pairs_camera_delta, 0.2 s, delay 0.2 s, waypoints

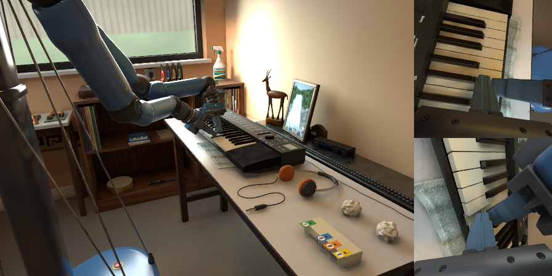R 28 -21 1234, 75 50 44, 57 -82 -5, 0. L 54 -34 1242, 23 94 -24, -94 16 -30, 0. Base. Camera 462, -5 -94 -33

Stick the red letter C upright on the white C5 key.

R: position x=+1 y=+2 z=+0 rotation rx=-0.3 ry=-0.6 rz=+0.5 grip=+7 | L: position x=+3 y=+13 z=+0 rotation rx=+0.5 ry=+0.7 rz=-0.2 | base forward=+0 left=-1 turn_left=+0.0
